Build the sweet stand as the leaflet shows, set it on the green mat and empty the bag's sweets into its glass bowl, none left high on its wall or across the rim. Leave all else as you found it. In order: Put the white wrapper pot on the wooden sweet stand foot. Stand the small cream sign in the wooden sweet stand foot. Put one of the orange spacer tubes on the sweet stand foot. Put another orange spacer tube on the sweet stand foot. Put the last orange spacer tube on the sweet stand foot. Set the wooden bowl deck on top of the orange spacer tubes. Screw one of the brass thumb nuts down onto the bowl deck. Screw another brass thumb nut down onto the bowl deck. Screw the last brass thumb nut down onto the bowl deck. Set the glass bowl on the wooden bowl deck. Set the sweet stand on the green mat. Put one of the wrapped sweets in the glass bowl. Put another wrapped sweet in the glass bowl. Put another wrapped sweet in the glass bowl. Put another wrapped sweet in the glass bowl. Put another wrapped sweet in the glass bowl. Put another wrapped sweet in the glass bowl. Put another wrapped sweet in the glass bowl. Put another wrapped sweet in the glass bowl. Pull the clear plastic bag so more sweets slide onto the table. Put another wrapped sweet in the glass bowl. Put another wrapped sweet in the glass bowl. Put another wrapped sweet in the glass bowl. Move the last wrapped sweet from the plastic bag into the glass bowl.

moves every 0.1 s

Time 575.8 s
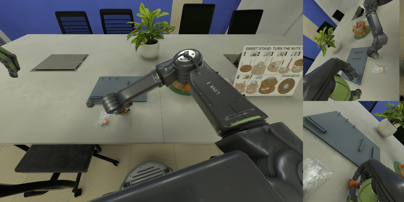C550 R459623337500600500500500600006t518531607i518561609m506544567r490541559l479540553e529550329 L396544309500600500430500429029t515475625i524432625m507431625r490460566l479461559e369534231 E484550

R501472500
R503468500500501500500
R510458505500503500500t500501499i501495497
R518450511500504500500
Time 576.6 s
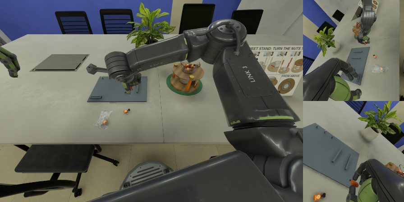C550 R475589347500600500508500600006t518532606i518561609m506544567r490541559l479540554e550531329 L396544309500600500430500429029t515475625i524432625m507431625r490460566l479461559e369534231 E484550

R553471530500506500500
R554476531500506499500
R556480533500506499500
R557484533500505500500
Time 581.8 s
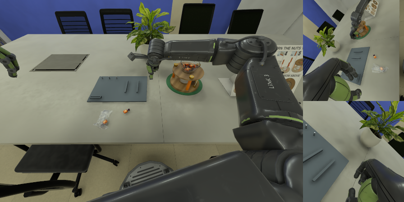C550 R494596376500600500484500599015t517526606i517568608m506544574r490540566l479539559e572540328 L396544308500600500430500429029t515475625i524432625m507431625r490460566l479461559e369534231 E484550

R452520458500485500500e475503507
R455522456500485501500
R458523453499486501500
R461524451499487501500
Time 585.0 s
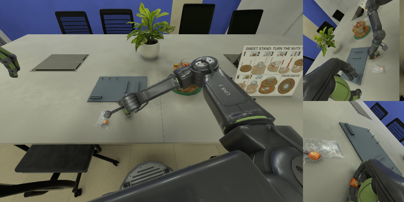C550 R461630336500600501443499582009t517530606i518563607m506544574r490540566l479539559e547557332 L396544309500600500430500429029t515475625i524432625m507431625r490460566l479461559e369534231 E484550

Rt500502500i500496501
Rt500499500i499500500
Rt500501499i500499499m500500498r500500498l500500498
Rm500500497r500500497
Rt500503499i500497500m500500497l501500497
Rm500500497r500500497
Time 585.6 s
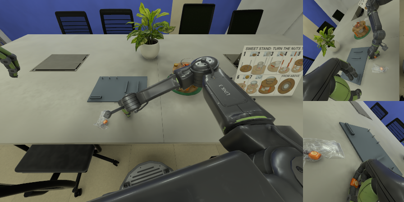C550 R461630336500600500443499582008t517530606i518562606m506544572r490540564l479539558e547557332 L396544309500600500430500429029t515475625i524432625m507431625r490460566l479461559e369534231 E484550

Rm500500497r500500497l501501498
Rm500500497l500500498
Rm500500497r500501498l500501498
Rr500501498
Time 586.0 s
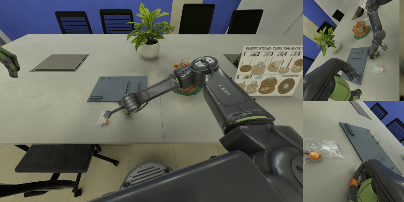C550 R461630336499600501443499582006t517532606i518562607m506544567r490541560l479540554e547557332 L396544309500600500430500429029t515475625i524432625m507431625r490460566l479461559e369534231 E484550

hold
R502499499
R502491499
R501480499
R501472500500501500500
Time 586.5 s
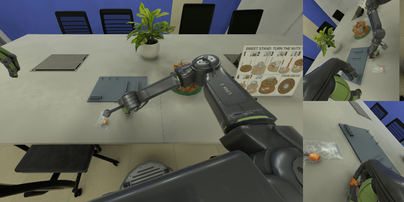C550 R461626335500600500443500582006t517532606i518562608m506544567r490541560l479540554e547555332 L396544309500600500430500429029t515475625i524432625m507431625r490460566l479461559e369534231 E484550

R503468501500504500500
R509458505500508500500t500501500r500501500
R515449509500510500500i501496498
R525446515500513500500
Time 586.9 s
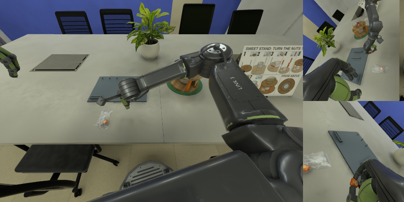C550 R464609338500600500451499587006t517531606i518562608m506544567r490541560l479540554e551545332 L396544308500600500430500429029t515475625i524432625m507431625r490460566l479461559e369534231 E484550

R535448520500515499500
R542454524500516499500
R546460528500516500500
R550466530499517500500
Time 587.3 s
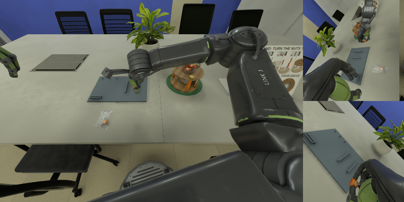C550 R481589348500600501473499596006t517531607i518561607m506544567r490542560l479540554e565535328 L396544309500600500430500429029t515475625i524432625m507431625r490460566l479461559e369534231 E484550

R553472531500518499500e535486487
R555477533500518499500
R556480533500518499500
R557485533500519500500
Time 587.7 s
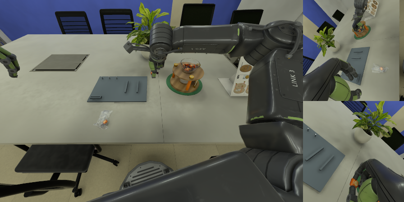C550 R504579362500600500500500600006t517531607i518561607m506544567r490542560l479540554e580531323 L396544308500600500430500429029t515475625i524432625m507431625r490460566l479461559e369534231 E484550

R557488533501519500500
R558491534501518499500
R558494534500518499500
R557499534500517499500
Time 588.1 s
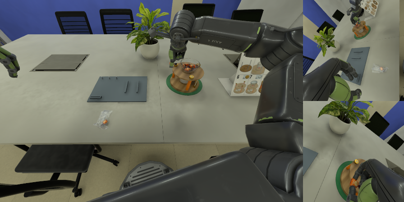C550 R528575377500600500527500596006t517531607i518561607m506544567r490542560l479540554e590533318 L396544308500600500430500429029t515475625i524432625m507431625r490460566l479461559e369534231 E484550

R557503534500517500500
R557507533501516500500e511505494
R555511532501515499500
R549516528501513499500
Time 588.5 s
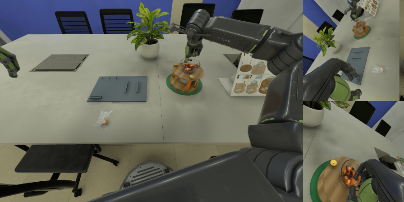C550 R552578391500600500549500587006t517531607i518561607m506544567r490542560l479540554e595536316 L396544308500600500430500429029t515475625i524432625m507431625r490460566l479461559e368534231 E484550

R540521522501511500500
R525523514501507500500
R513520507501505499500
R504511502
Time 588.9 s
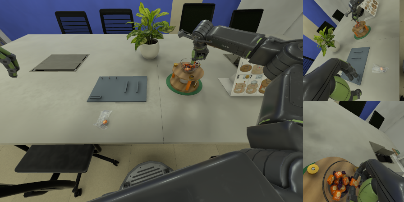C550 R564586398500600500558500581006t517531607i518561607m506544567r490542560l479540554e596540316 L396544308500600500430500429029t515475625i524432625m507431625r490460566l479461559e368534231 E484550

hold
R500499499
hold
hold
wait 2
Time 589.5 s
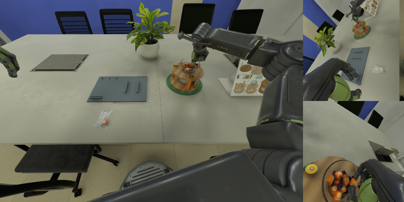C550 R564588399500600500560499580006t517531607i518561607m506544567r490542560l479540554e596541316 L396544308500600500430500429029t515475625i524432625m507431625r490460566l479461559e368534231 E484550

R499499498
hold
hold
hold
R497498495
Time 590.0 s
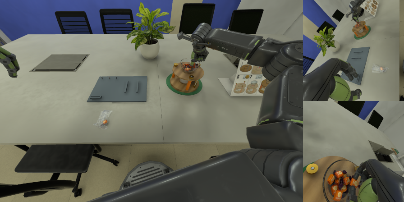C550 R564588398500600500560499580006t517531607i518561607m506544567r490542560l479540554e596541316 L396544308500600500430500429029t515475625i524432625m507431625r490460566l479461559e368534231 E484550

R494497492
R495497493
hold
hold
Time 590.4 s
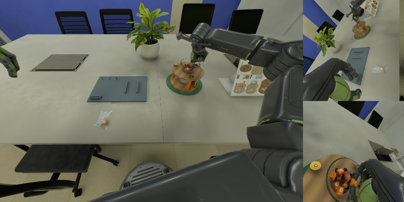C550 R562588396500600500560499580006t517531607i518561607m506544567r490542560l479540554e596540316 L396544308500600500430500429029t515475625i524432625m507431625r490460566l479461559e368534231 E484550

hold
Rt500501499i500499499
Rt500499500i500499500
Rt500498500i500502500
Rt500496500i500504500
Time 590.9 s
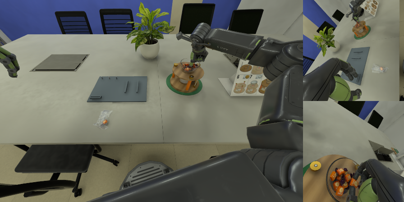C550 R562588396500600500560499580009t517530607i518563608m506544567r490542560l479540554e596540316 L396544308500600500430500429029t515475625i524432625m507431625r490460566l479461559e368534231 E484550

hold
Rm500500501r500500501l500500501
Rm500500504r500500502l500499502
hold
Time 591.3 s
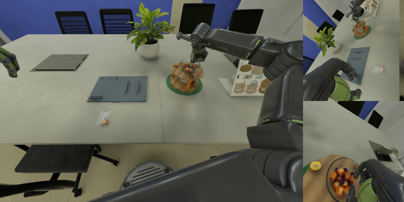C550 R562588396500600500560499580013t517527607i518566607m506543569r490541561l478540555e596540316 L396544308500600500430500429029t515475625i524432625m507431625r490460566l479461559e368534231 E484550

R500492499r500500502l500500502
R500478499l500500502
R500467500m500500502r500500502
R500463500i499501500m500500503r500500502
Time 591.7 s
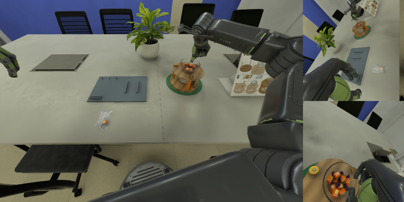C550 R562580396500600501560499580013t517527607i518566607m506544571r490541563l478540557e595538316 L396544308500600500430500429029t515475625i524432625m507431625r490460566l479461559e368534231 E484550

R501471499l500500501
R501485499r500500502l500500501
Rm500500501r500499501
Rr500499501l501500501
Rr500499501
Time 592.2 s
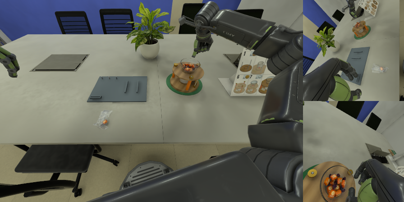C550 R562573396500600500560499580013t517527607i517567608m506543574r490540565l479540559e595535316 L396544308500600500430500429029t515475625i524432625m507431625r490460566l479461559e368534231 E484550

Rt500500501i500501502m500500501
Rt501494509i500509511m499501512
Rt500481517i502523518m498513534
Rt499469516i502533514m499544548
Rt500470508i505528505m501558538l500499501
